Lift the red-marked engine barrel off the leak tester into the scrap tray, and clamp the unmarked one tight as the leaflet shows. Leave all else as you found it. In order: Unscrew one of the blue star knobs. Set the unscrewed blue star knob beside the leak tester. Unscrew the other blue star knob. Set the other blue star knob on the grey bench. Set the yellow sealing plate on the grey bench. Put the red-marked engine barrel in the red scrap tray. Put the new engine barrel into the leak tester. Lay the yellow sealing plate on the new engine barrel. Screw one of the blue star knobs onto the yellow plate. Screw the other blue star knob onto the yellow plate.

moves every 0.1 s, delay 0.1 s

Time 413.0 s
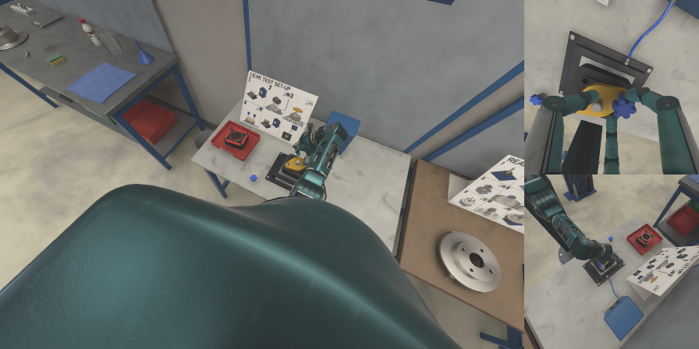C565 R555681356501600501582500442048t500469652i530517653m473516652e536626288

R514501474499496501500
R512499496500496500500i496498499
R512499518500496500500i498499499
R515500528499496500500t500501500
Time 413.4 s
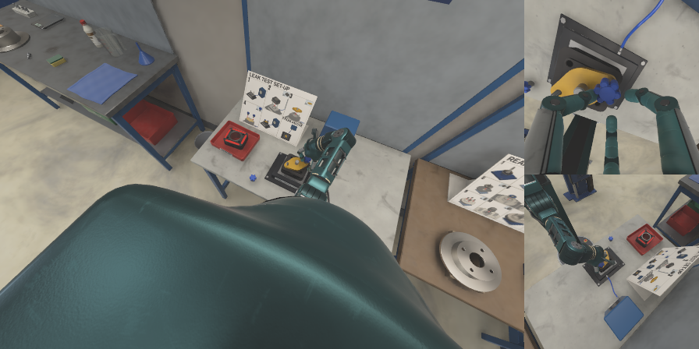C565 R559681354499600500586501448047t500466653i526515652m473516652e538624291

R515500526500497499500i501500500
R499500512500497499500
R484500498501491500500
R485500489501474500500
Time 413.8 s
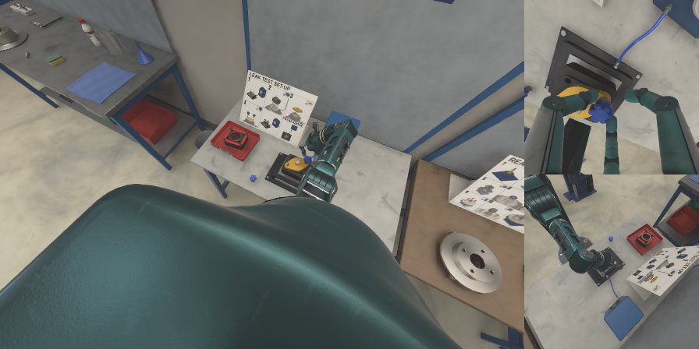C565 R558681358500600500590500456046t500469652i527515652m473516652e539618294

R491500489500466500500
R497499495500479500500
hold
R502501501499499501500
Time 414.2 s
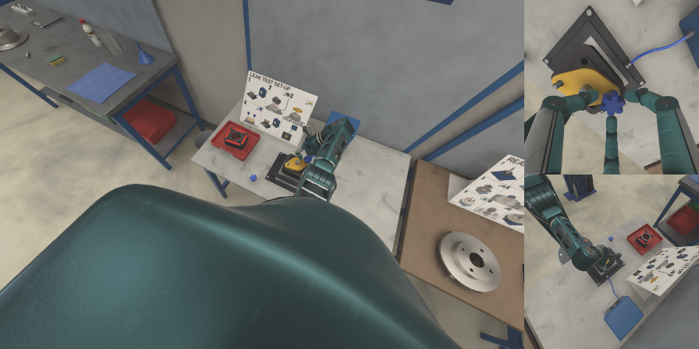C565 R557681356500600500599500486046t500469652i527516652m473516652e541616297

hold
R500499499500500500500
hold
R499500500
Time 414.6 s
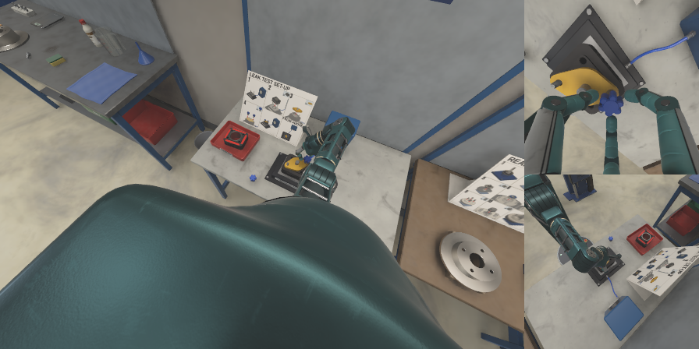C565 R557681356500600500599500487046t500469652i527516652m473516652e541615298

R500501500500495500500t500504500i498499500m503498500
R501500500500480500500t500510500i493496500m508495500
R501499500500472500500t500512500i490495500m510494500
R500499500500482500500t500505500i490494500m509495500
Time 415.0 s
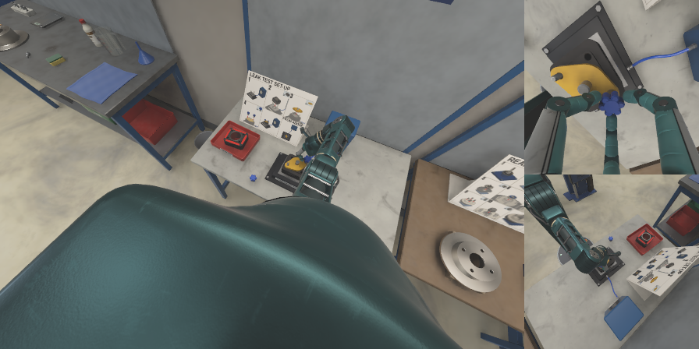C565 R557681356500600500599500511032t500476653i522513652m479512653e542610302

R500500500t500508496i491495496m509495495
Rt500521488i477487485m523487484
R500501499500500500500t500530481i467481473m533481473
Rt500530482i467481473m533480473
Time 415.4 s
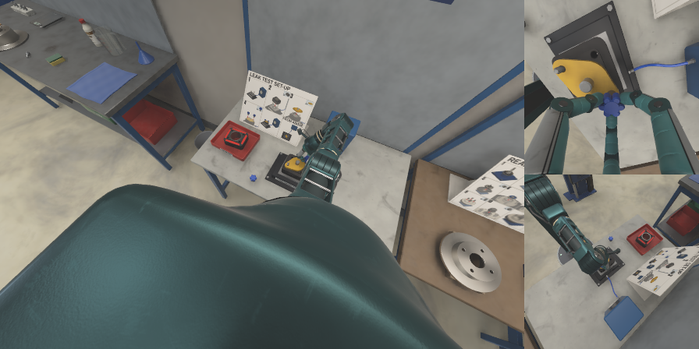C565 R557682356500600500599500516025t500479651i519511651m482510651e543609303

R501499499500504500500t500530481i466480472m535480471
R501498499500518500500
R501499499500532500500i466480473
R501499499500542499500
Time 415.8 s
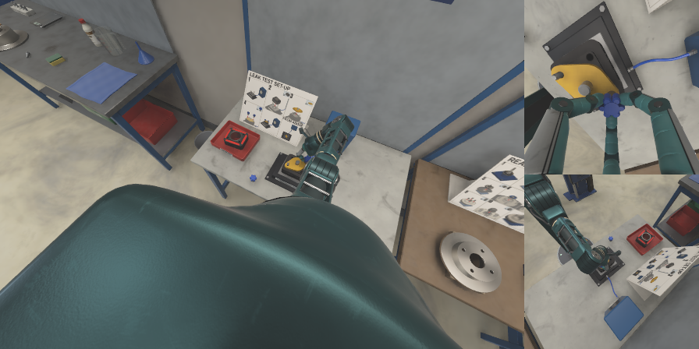C565 R557682356500600500600500492025t500480651i518511651m482510651e541614298

R501499499500548499500
R502498499501550500500
R502498498501550500500
R501498498501551500500
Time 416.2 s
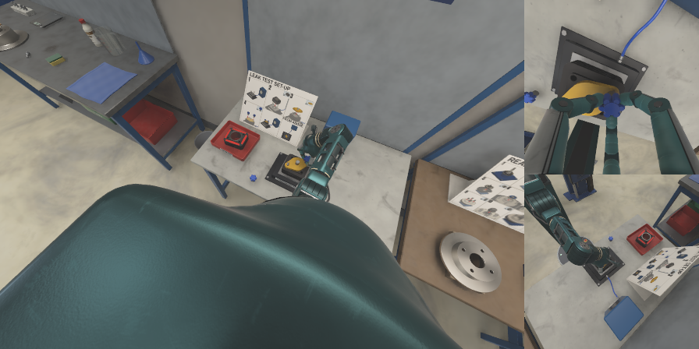C565 R557682356500600499570499429025t500479651i518511651m482510651e535626287

R501498498501549500500
R501498498501543500500
R501498498501533500500
R501498499501519500500
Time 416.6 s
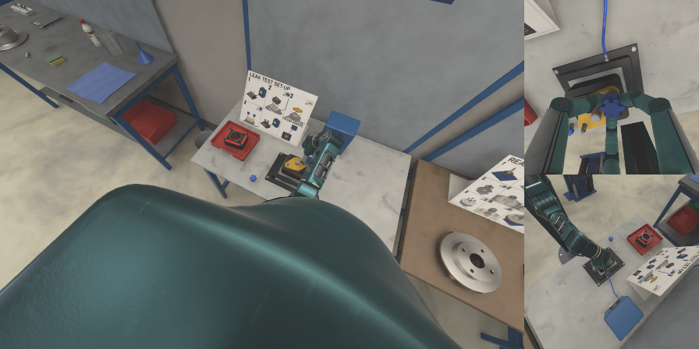C565 R557682356500600500519500402025t500479651i518510651m482510651e529632281

hold
R501498499500505500500m534479472
hold
Rm534479472
Rm534479472
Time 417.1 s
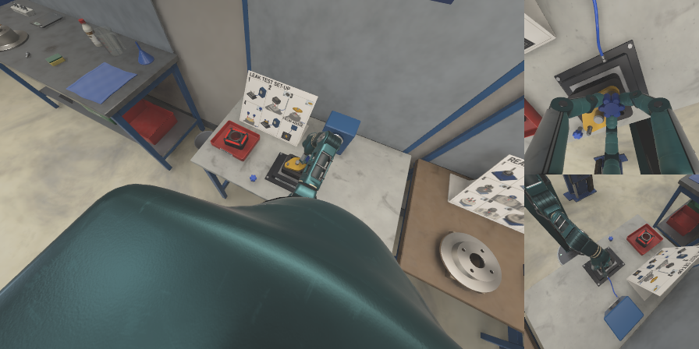C565 R557682356500600500515500401025t500479651i518511651m482510651e529632281

Rm534479472
Rm534479472
Rt500520489i476486484m524485484
Rt500505498i494496497m506496497
R501497498t500499500i501500500m499500500
Rt500499500
Rt500499500i501500500m499501500
Rt500500499i501501500m498501500
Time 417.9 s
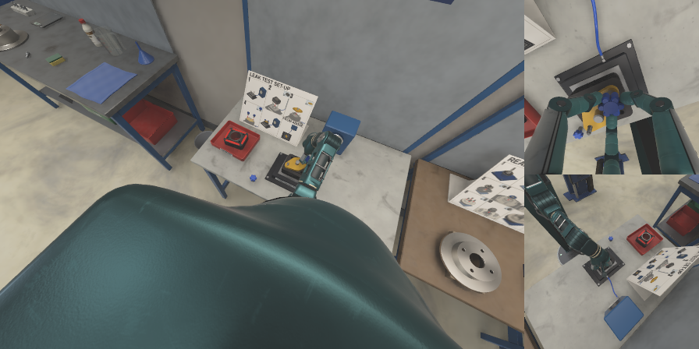C565 R557681356500600500513500401030t500476652i521512651m481511651e529632281

R501496500t500495499i506503500m493504500
R500486500t500487500i513507501m488507501
R492478499500498500500t500480500i514508501m485508501
R471479496500492500500t500488501
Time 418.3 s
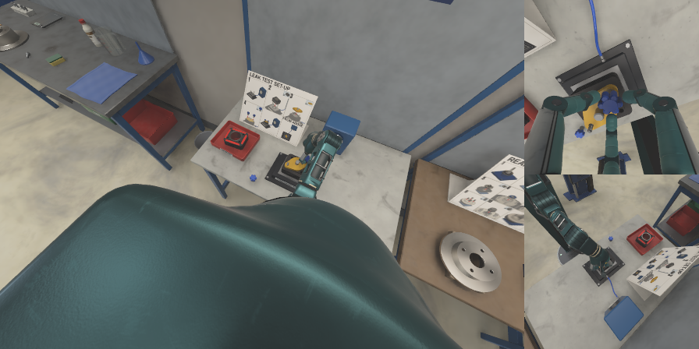C565 R557679356500600500511500401044t500469652i526515652m474515652e528632281

R453483493500487500500t500496500
R444485492499484500500
R441491492499482500500t500501500
R442502492500481500500
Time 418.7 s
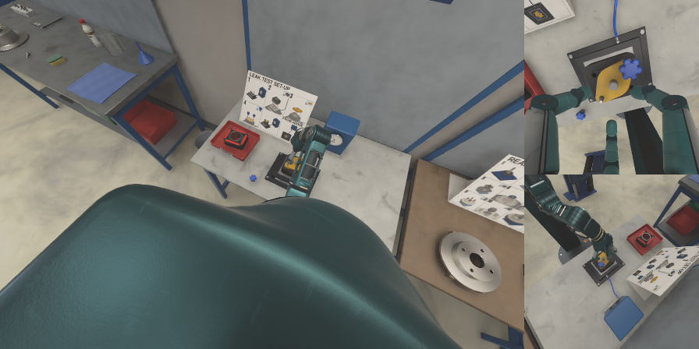C565 R537670353501600500532500405067t500457652i536521652m464521652e520636278

R445515492500481501500
R450529492499482501500
R455539493499482501500
R458543494500483501500
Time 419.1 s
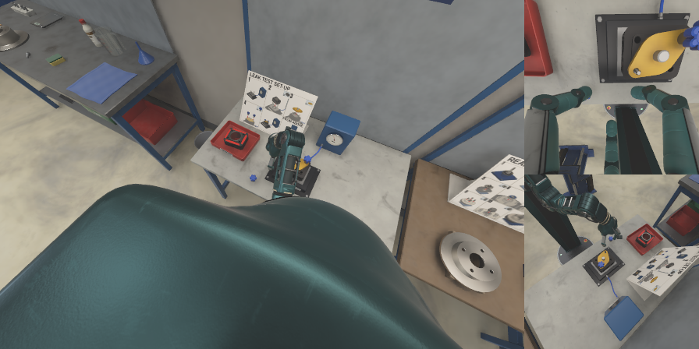C565 R513679350501600500557499418067t500458652i536521652m464521652e512638272

R460544494500484501500
R463543494501484501500
R467539495501486501500
R475530497500490501500
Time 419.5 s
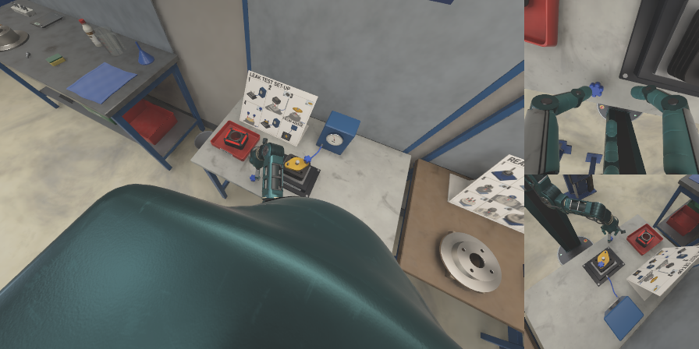C565 R496698347501600500576499435067t500458652i536521652m464521652e508639270

R484518498500493500500
R493508499
R499502500501499501500
hold
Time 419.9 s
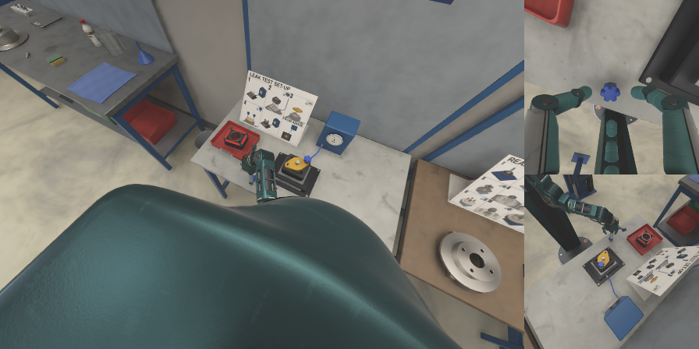C565 R490705346501600500581499442067t500458652i536521652m464521652e507639271

hold
R500500500
hold
hold
R499506500t500501500i499499500m501500500
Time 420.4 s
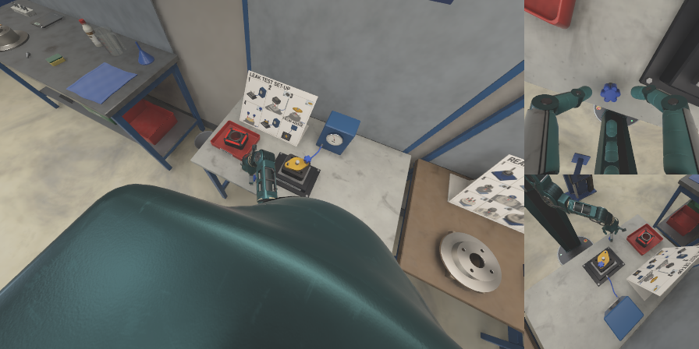C565 R490705346500600500581500442067t500458652i536521652m464521652e507639271

R499513500t500506500i494497500m506497500
R499517500500499500500t500512500i490494500m510494500
R499517500t500511500i490494500m510494500
R500515500t500511500i490494500m510494500
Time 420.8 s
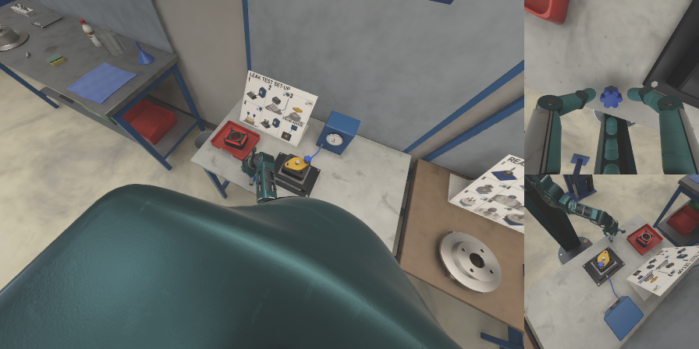C565 R489712346500600500582500442047t500468652i528516652m472516652e507639272

R500512500t500511500i490494500m510494500
R500507500t500511500i490494500m510494500
Rt500508497i489494495m511494495
Rt500518491i476486485m524486485
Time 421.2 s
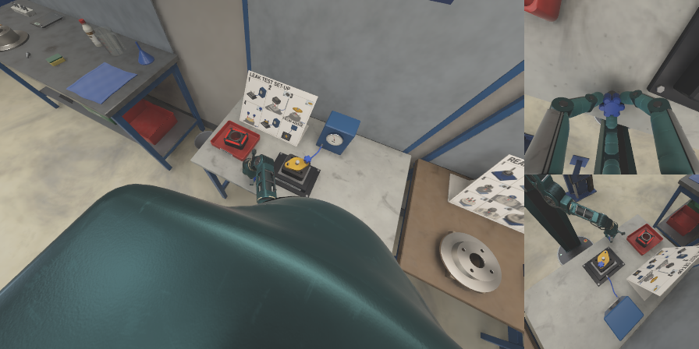C565 R489715347500600500582500442028t500478653i519511653m481511653e507638273

Rt500529482i464479471m536479471
Rt500531480i463478468m537479469
Rt500530481i463479469m536479470
Ri464479470
R500498500t500529482m536479471
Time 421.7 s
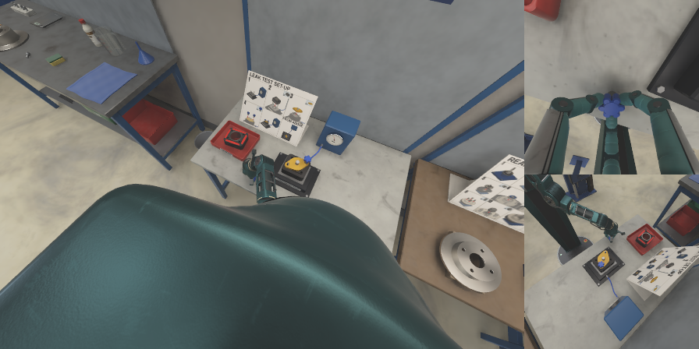C565 R489715346500600500582500442025t500480651i518510651m482510651e507638273

R500492500
R500486500
R500484500
R500484500
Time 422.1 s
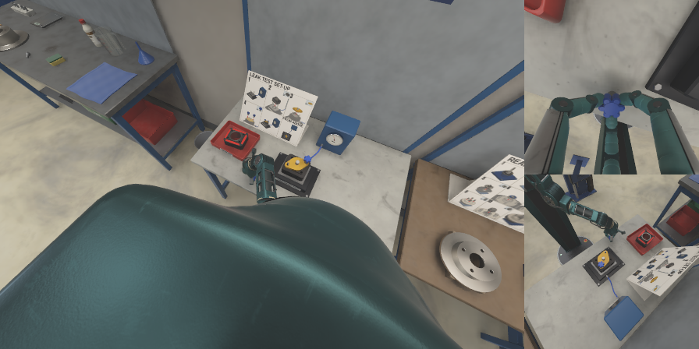C565 R489711346500600500582500442025t500480651i518510651m482510651e507639271

R500490500
hold
hold
R507492501
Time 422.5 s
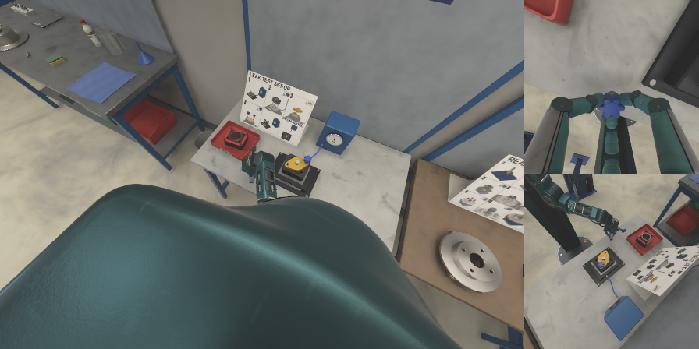C565 R489708346500600500582500442025t500480651i518510651m482510651e507639271

R516482503500501500500
R524471504500502500500
R531464504
R535461505500501499500
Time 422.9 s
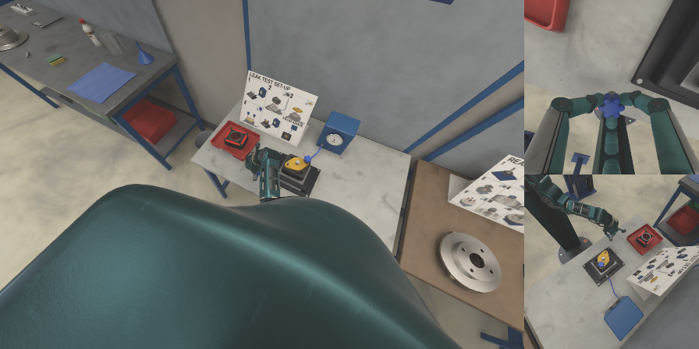C565 R497698348500600500581500441024t500480651i518510651m482510651e510639271

R537462506500502499500
R540465507500502500500
R543470507500502500500
R546475507500502500500
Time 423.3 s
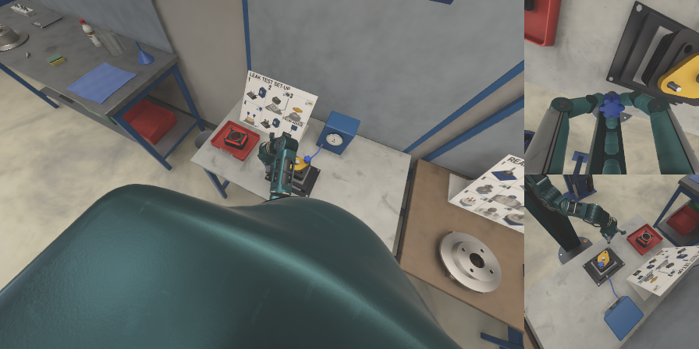C565 R514682350500600501579501439024t500480651i518510651m482510651e516637276

R546480507500502500500
R537487505
R524492503500501499500
R511496502
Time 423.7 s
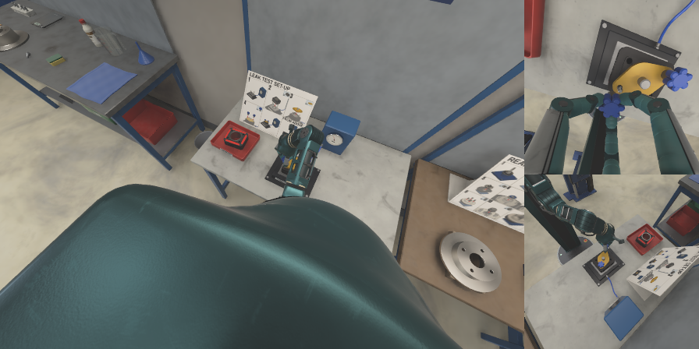C565 R531675353500600502578501437024t500480651i518510651m482510651e522634281

R503498501
hold
hold
hold
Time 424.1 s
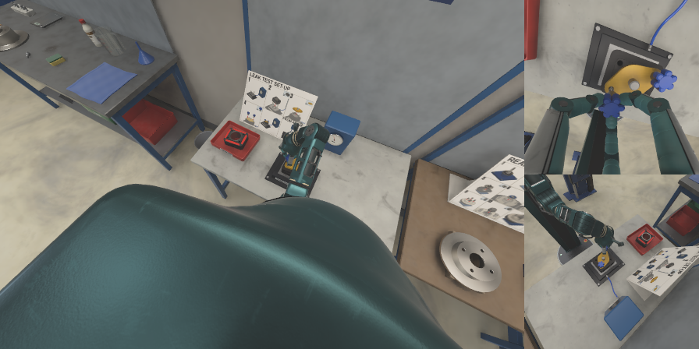C565 R534674353501600502577501436024t500480651i518510651m482510651e524633282

R500505500
R499510499501500500500
R499512499
R500511500
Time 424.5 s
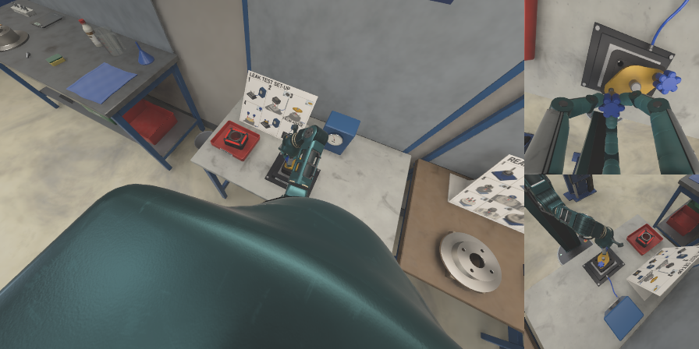C565 R534677353501600502577501436024t500480651i518510651m482510651e523634280

R500511500
R500510500
R500506500
R500502499500502500500
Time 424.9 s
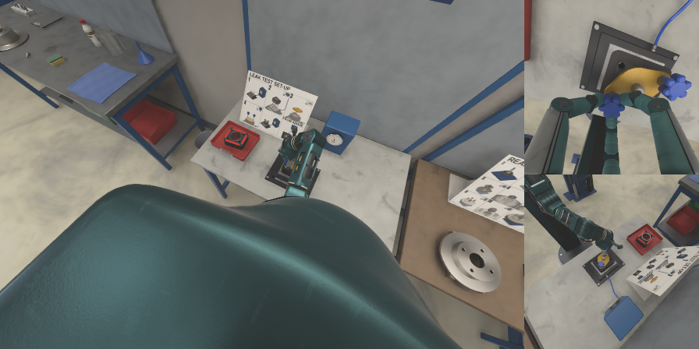C565 R534681353501600503577501436024t500480651i518510651m482510651e523634280

R500502499500515500500
R500502499500531500500
R500502499500542501500
R500502499500547501500
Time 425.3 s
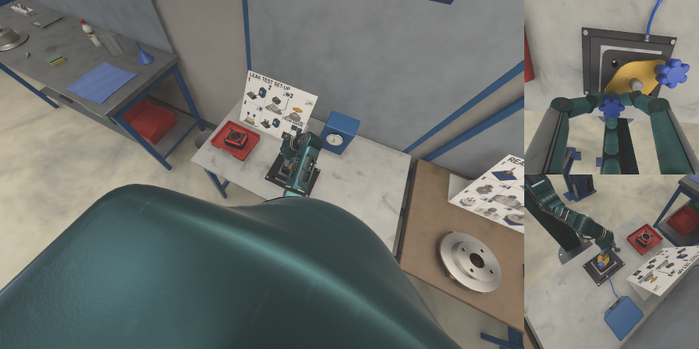C565 R534681353501600502546502411024t500480651i518510651m482510651e520636276

R500502499500544501500
R500502499501535500500
R500499499501520500500
R500497499500507500500
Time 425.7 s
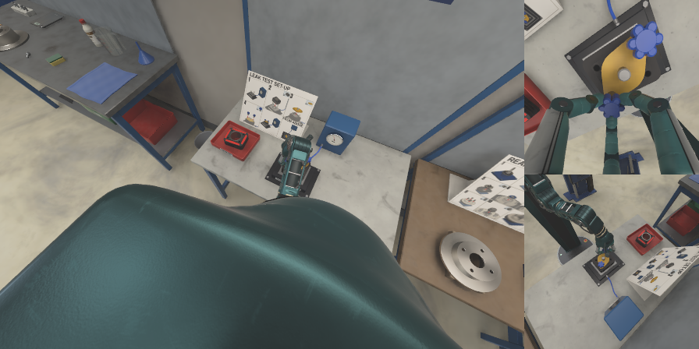C565 R534681353501600503498503400024t500480651i518510651m482510651e516638272

hold
hold
hold
R500498498499500500500t500516492i480488488m520488488
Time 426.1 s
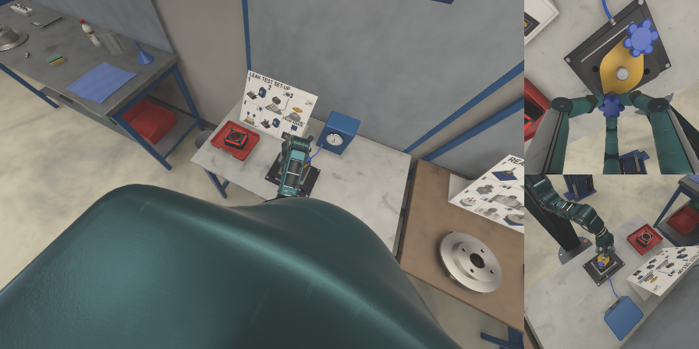C565 R534681353501600502497502400024t500480651i518510651m482510651e516638272

R500498498498500501500t500501500i499500500m501500500
Rt500499500i501500500m499500500
Rt500499500i501500500m499500500
Rt500499499i501500499m499500499
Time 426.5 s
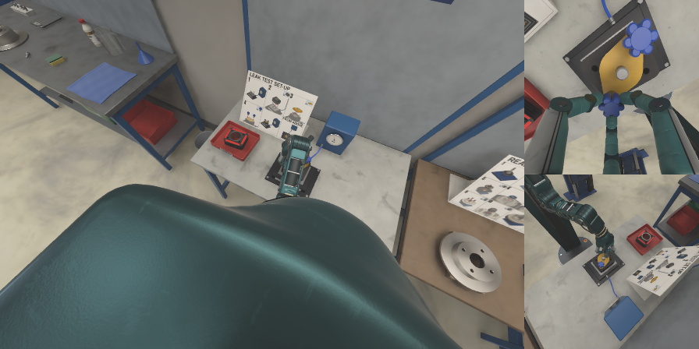C565 R534680353500600501497501400029t500477652i520511652m480511652e516638273

Rt500499499i501501499m499501499
Rt500494500i506504500m494504500
R500500498t500493500i507504501m493504501
R500500494t500494501i505503501m495503501
